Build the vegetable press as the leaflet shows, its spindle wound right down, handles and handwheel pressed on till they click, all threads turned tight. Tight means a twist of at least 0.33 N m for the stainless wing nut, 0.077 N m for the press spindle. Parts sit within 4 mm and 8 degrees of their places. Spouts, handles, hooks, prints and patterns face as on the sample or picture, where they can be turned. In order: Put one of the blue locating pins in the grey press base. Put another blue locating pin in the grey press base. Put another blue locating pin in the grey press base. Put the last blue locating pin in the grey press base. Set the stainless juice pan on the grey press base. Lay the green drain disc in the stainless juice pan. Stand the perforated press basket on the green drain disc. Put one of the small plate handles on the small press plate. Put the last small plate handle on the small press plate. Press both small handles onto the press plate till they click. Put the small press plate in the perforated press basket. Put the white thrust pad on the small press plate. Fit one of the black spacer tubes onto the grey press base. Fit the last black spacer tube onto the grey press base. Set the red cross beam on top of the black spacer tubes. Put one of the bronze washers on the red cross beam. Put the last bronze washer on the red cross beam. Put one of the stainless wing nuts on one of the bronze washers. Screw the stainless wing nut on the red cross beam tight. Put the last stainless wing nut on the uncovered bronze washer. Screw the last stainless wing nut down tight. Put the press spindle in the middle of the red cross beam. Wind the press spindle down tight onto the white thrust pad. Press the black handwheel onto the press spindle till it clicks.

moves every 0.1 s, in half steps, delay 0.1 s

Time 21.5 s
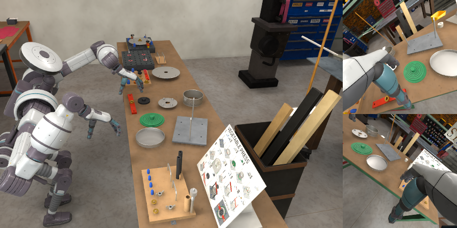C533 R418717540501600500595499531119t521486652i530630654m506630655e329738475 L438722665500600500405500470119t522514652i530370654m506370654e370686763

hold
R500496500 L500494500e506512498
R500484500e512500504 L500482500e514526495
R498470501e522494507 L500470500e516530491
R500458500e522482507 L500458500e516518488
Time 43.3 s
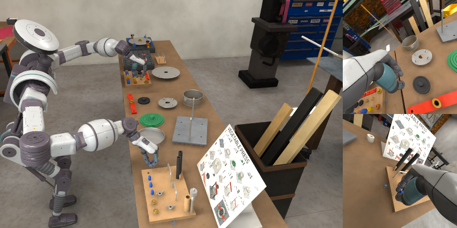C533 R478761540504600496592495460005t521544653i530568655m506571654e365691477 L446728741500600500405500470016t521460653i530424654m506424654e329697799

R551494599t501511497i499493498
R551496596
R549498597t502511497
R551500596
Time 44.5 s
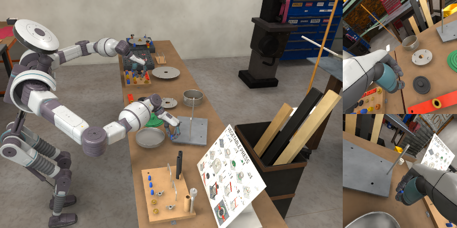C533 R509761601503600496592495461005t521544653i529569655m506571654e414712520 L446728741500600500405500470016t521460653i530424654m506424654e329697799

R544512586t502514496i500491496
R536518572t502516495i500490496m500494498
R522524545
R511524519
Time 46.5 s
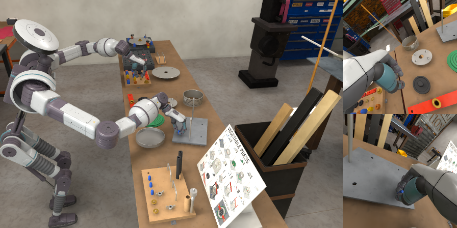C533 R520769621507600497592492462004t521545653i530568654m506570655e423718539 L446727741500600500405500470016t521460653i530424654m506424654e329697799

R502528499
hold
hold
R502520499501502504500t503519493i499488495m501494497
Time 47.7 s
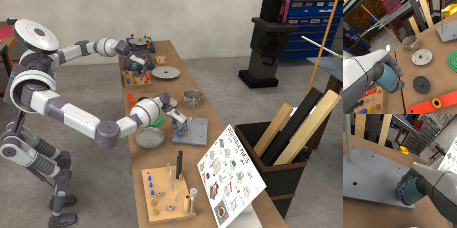C533 R520769622501600500592498461003t521545653i530567654m506570654e424719540 L446727741500600500405500470016t521460653i530424654m506424654e329697799

R500536500
R500534500501500504500
R500534500
hold
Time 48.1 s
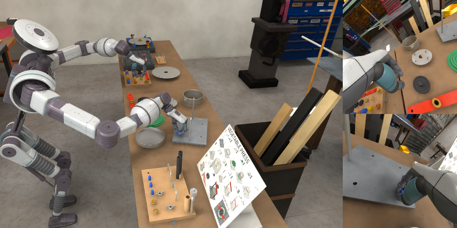C533 R520770622500600500592500461003t521546653i530567654m506571653e424719541 L446727741500600500405500470016t521460653i530424654m506424654e329697799

hold
R500526500t503522492i499486494m500493498
R500518500
R500512500
R500506500t502517494i499490496m501494498
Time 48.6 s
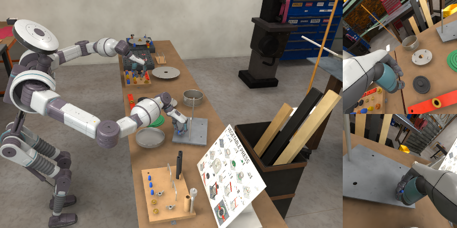C533 R520770622499600500592501461003t521546653i531567654m505571654e424719541 L446728741500600500405500470016t521460653i530424654m506424654e329697799

Rt501506498i499497499m500498499
Rt500499500i500501500m500500499
Ri500501500m500501500
R499506498t500499500i500501500
Ri500501500m500501500e500494497
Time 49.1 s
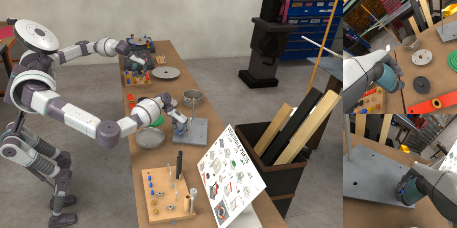C533 R520770622499600500592501461006t521544653i531568654m505572653e424719541 L446728741500600500405500470016t521460653i530424654m506424654e329697799

Rt500497500i500503500m500503500
Ri500503500m500503500
Ri500503500m500503500
Rt501500500i500502500
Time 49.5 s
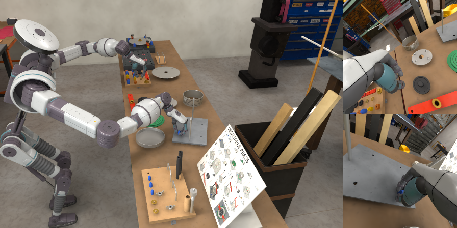C533 R520770622498600500592501461010t521542653i531571654m505574653e424718540 L446728741500600500405500470016t521460653i530424654m506424654e329697799

R500502500t500501500m500499500
R498508501495500496500
R497514502491500491500t500501500i499500500m500501501
R497514502t501504500i499497500m500498501
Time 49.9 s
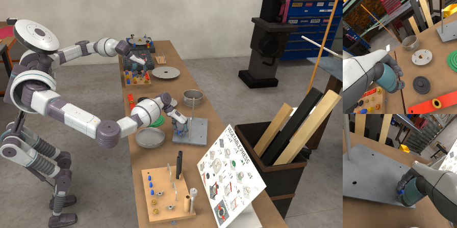C533 R520770621500600499592500461012t521542653i531572654m505575653e424718540 L446728741500600500405500470016t521460653i530424654m506424654e329697799

Rm500497501
Ri500501500m500496500
Rt501504501m501500500
Rt501505500
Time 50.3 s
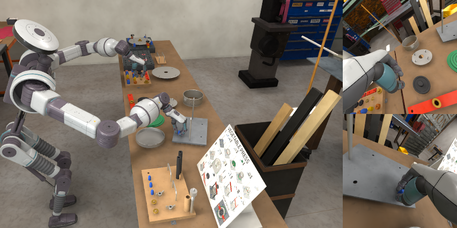C533 R519770622502600497592497461009t520543653i530572655m505573655e424719541 L446728741500600500405500470016t521460653i530424654m506424654e329697799

R502516499497500500500t501506500
Rm500499499
Rt502511496i500495498m500495498
Rt503519493i499489496m500492497
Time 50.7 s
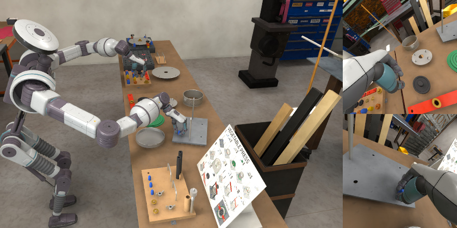C533 R519770622502600497592497461009t520545654i530574655m506575655e424719541 L446728741500600500405500470016t521460653i530424654m506424654e329697799

R503518498t504524490i499485495m500490496
R503526498
R503534498i500488496
R502544496m501492497
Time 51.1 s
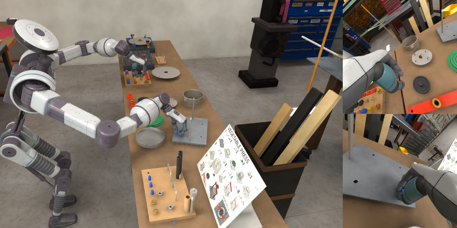C533 R519770622502600497592497461004t520548653i530571654m505573654e424719541 L446727741500600500405500470016t521460653i530424654m506424654e329697799

R502552496
R505562497
R505568497
R507570495
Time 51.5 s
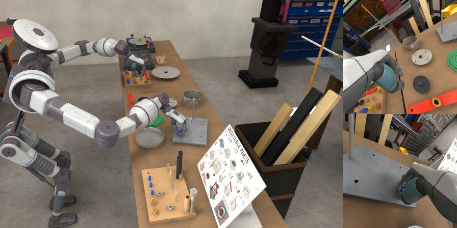C533 R519771622503600497592496461002t520549652i531570654m505574655e424720541 L445727741500600500405500470016t521460653i530424654m506424654e329697799

hold
hold
R505554494t502510497i499495498m501495498
R505538494t500501500i500501500m500499500
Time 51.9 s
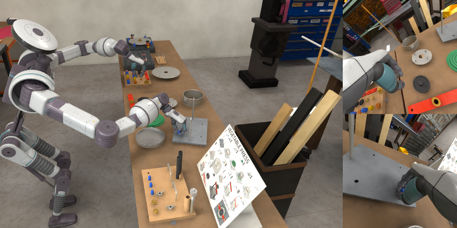C533 R519771622503600498592496461002t520550652i531570654m505575655e424720541 L445727741501600500405500470016t521460653i530424654m506424654e329697799

R507522495t500499500m500501500e498498497
R505510497t500499500i500501500e500492497
R504502495499500498500t500499500i500501500m500501500
R502494496i500502500m500502500
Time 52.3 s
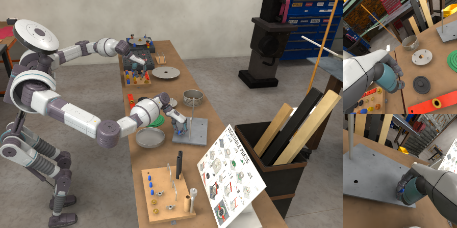C533 R519771622502600497592497461006t520548652i531571654m505576655e424719541 L446728741500600500405500470016t521460653i530424654m506424654e329697800

R502488496499500496500t500498500i500504500m500503500
R500484497i500504500
Rt500499499i500502500m500501500
Ri500499500m500499500
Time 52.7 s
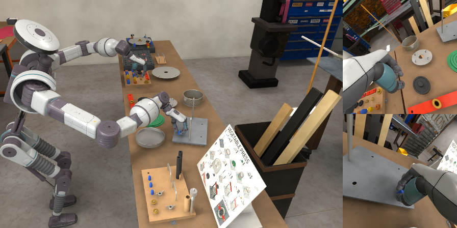C533 R520768621504600497592495462012t520545652i531575653m505579655e424718540 L446727741500600500405500470016t521460653i530424654m506424654e329697799

Rt501499501i499502501m501497500
Rt501500502i499498501m501494500
Rm501494500
R500500500t501503500i500496500m500494499
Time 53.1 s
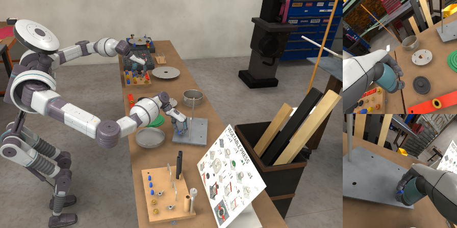C533 R520768621504600496592495461011t521544653i530575655m506575655e424718540 L446728741500600500405500470016t521460653i530424654m506424654e329697799

Rt501505500m500500499
Rt501502500i500499500m500498499
Rt501511497i499494498m500495498
Rt502517493i499489496m500492497
R500504500t502518493i499488496
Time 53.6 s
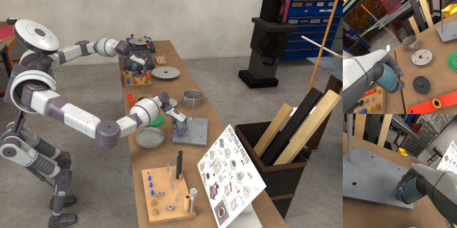C533 R520768621504600496592495462007t521546654i530573655m506574655e424718540 L446728741500600500405500470016t521460653i530424654m506424654e329697799

R500510500m501492497
R500516500t502517494
R500526500t502518493i500489496m501492497
R500534500t502521492i500487495m501491497
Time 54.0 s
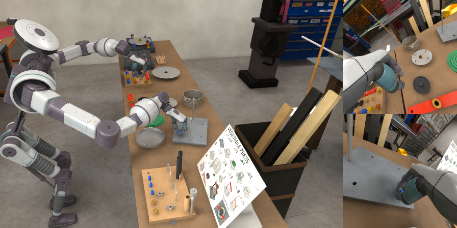C533 R520768622504600497592495461004t521547653i530571654m506572654e424718540 L446727741500600500405500470016t521460653i530424654m506424654e329697799

R500542500t503523491i500486494m501491496
R500548500t503524490i499485494m501490496
Rt503524491
hold
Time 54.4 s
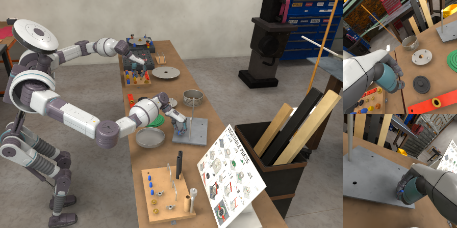C533 R519770622505600497592494461003t521548652i531570653m506572654e424719540 L445727741500600500405500470016t521460653i530424654m506424654e329697799

hold
R502520499t502512496i500493498m500495499
R500504500t500501500i501500500m500499500e502492499
R500502500t500499500i500501500m500500499
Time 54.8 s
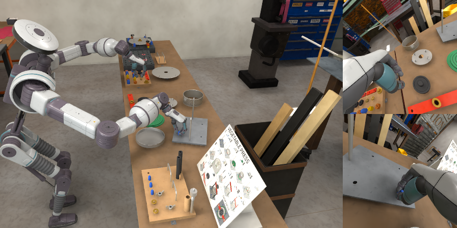C533 R519770622505600496592494461004t521548652i530570654m506573654e424719540 L446728741500600500405500470016t521460653i530424654m506424654e329697799

Rm500501500
Rt500500499i499501500m500501500
Ri500501500m500501500
Rt500495500i500505500m501505500
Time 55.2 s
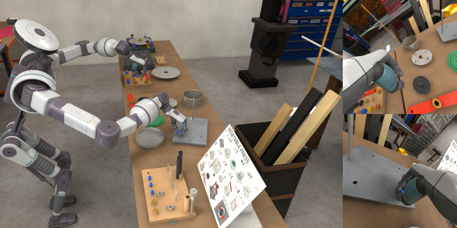C533 R519770622504600496592495461007t521546652i530572654m506574654e424718540 L446728741500600500405500470016t521460653i530424654m506423654e329697799

Rt500491500i500508500m501507500
Ri499510500m500508500
Rt500495501i499505501m500503501
R500490500i500500501m499499501
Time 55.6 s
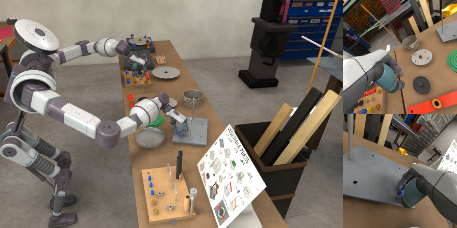C533 R519770622504600496592495461023t521538652i530580654m506582654e424718540 L446728741500600500405500470016t521460653i530424654m506423654e329697799

R500474500
R500458500t500499500i500499500m500499500
R500452500
R496458488
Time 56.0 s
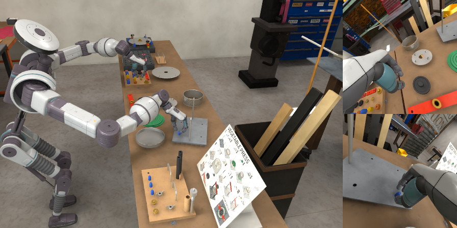C533 R519764622504600496592495461023t521536653i530579655m506580655e424717540 L446728741500600500405500470016t521460653i530424654m506423654e329697799

R487470468
R476480441e475484444
R465484419e463482423
R459490404e450486413
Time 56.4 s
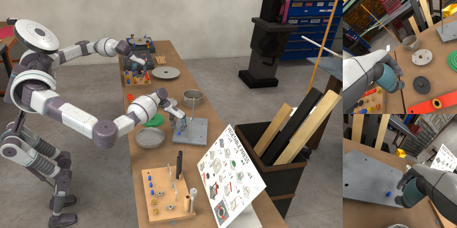C533 R516758613504600496592494461024t521536653i530580655m506580655e422714534 L446728741500600499405500470016t521460653i530424654m506423654e329697799

R456496399e444486410
R456496399e440480412
R456498399
R457498401
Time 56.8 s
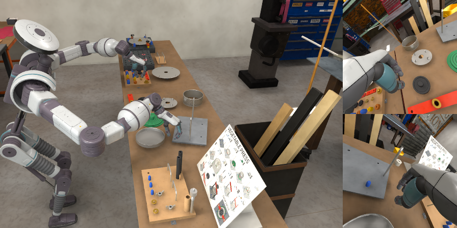C533 R507756592505600496592494462024t521536653i530580655m506580655e411710515 L446728741500600499405500470016t521460653i530424654m506423654e329697799

R456502399
R456502399
R457502398
R458502400
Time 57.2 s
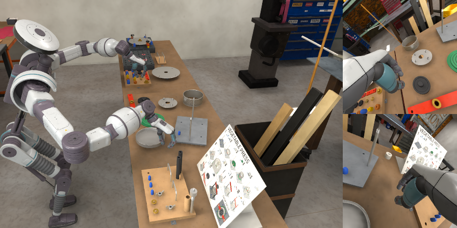C533 R498756571504600496592494462024t521536653i530580655m506580655e396706498 L446728741500600499405500470016t521460653i530424654m506423654e329697800

R457502401e420458439
R457502401e418454443
R457504398
R456508399
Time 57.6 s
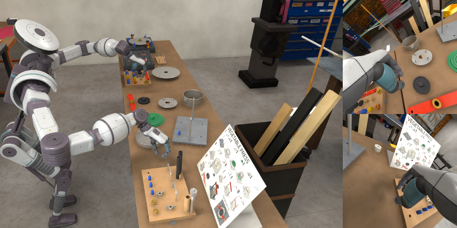C533 R490757550504600496592495462024t521536653i530580655m506580655e379697485 L446728741500600499405500470016t521460653i530424654m506423654e329697799

R457506401
R459508404
R460512408
R468516424
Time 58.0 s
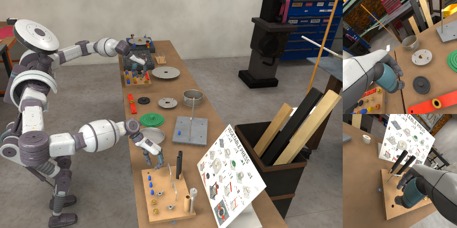C533 R481759529504600496592495462024t521536653i530580655m506580655e362689476 L446728741500600499405500470016t521460653i530424654m506423654e329697799

R479520449
R490518475
R496510491
hold
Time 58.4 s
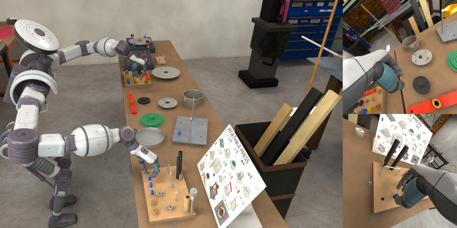C533 R477762520504600497592495462024t521536653i530580655m506580655e354683473 L446728741500600500405500470016t521460653i530424654m506423654e329697799

R500500500
hold
hold
R500516500
R500530500
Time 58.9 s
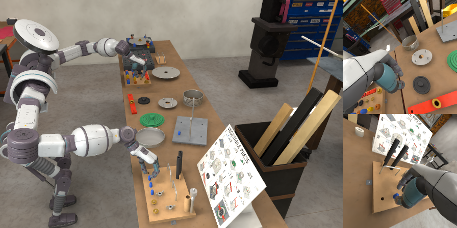C533 R477763519504600496592495461024t521536653i530580655m506580655e354683473 L446728741500600500405500470016t521460653i530424654m506423654e329697799

R500534500
R500526500t501501500i500498500m500498500
R498516501t501505500i500494500m500494500
R499506498
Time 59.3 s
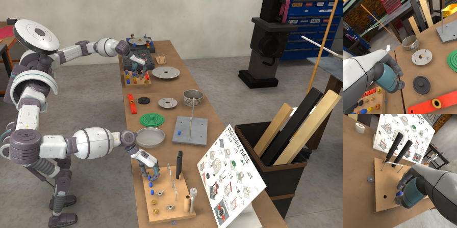C533 R477769520504600497592495462023t521536653i530579655m506579655e355684473 L446728741500600500405500470016t521460653i530424654m506423654e329697799

R500502500t500504500i500494500m500494500
Rt500504500i500494500m500494500
R500500500t500504500i500494500m500494500
Rt500504500i500494499m500494499
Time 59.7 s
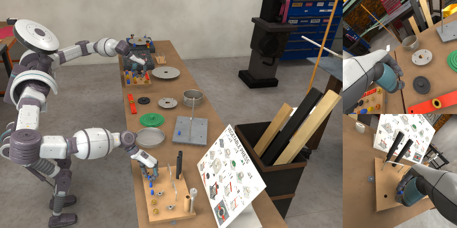C533 R477769520504600497592495461010t522542653i530571655m506572655e355685473 L446728741500600500405500470016t521460653i530424654m506423654e329697799

Rt499500500i500498499m500499499
Rt500509497i500494497m500497498
R500498500t502518494i500489496m500495497
R500486500t503524491i499486494m500492496
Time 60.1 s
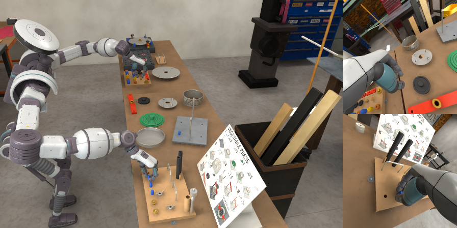C533 R477769520504600497592495461006t521543653i530569654m506570654e355684473 L446728741500600500405500470016t521460653i530424654m506423654e329697799

R500468500i499486495
R502444503
R508426511500502500500m501492497
R521416527
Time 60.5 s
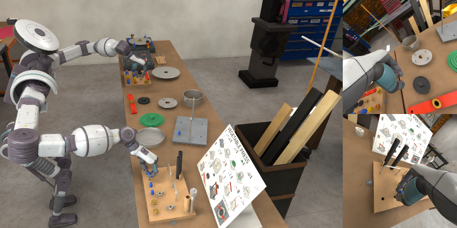C533 R478761520504600496592495461004t521545652i530568654m505569654e354683473 L446728741500600500405500470016t521460653i530424654m506423654e329697799

R536416543498502501500i499486494
R549422556498504501500
R557434567500506500500
R564446573500506500500e591538538
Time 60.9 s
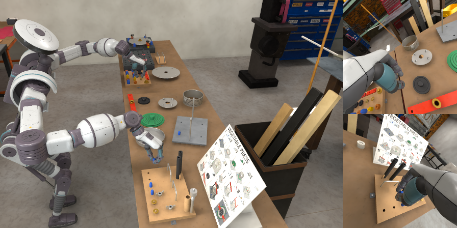C533 R485744529504600496591495459004t521545652i529568654m505569654e361687475 L446728741500600500405500470016t521460653i530424654m506423654e329697799

R563452575500506500500
R567456577500506500500
R567466580498506501500
R568470582497506500500
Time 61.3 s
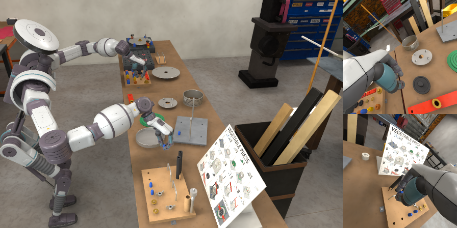C533 R498734545503600496589495455004t521545652i529568654m505569654e380694485 L446728741500600500405500470016t521460653i530424654m506423654e329697799

R568474582499506498500
R571474582499506498500e589512577
R569474581499506498500e588502582
R568474582499506498500
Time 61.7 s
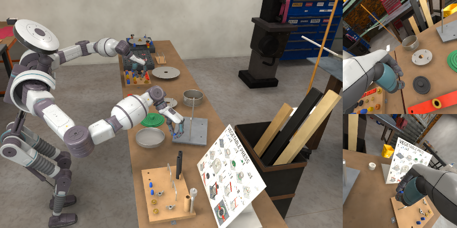C533 R513728562503600496587495451004t521545652i529568654m505569654e400699501 L446728741500600500405500470016t521460653i530424654m506423654e329697799

R568478582500506500500
R569476583500506500500
R571478582499506498500
R571486582499506498500e563488600
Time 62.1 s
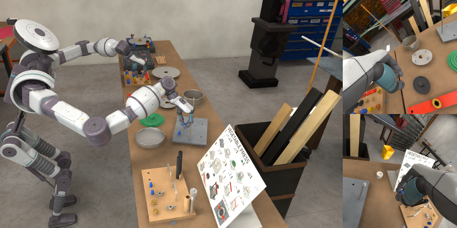C533 R527723580502600496585496447004t521545652i529568654m505569654e417699520 L446728741500600500405500470016t521460653i530424654m506423654e329697799

R572494584500506497500e557486602
R569506583500508497500e550492605
R568520582498506497500e545496608
R566542576498506497500e536502602
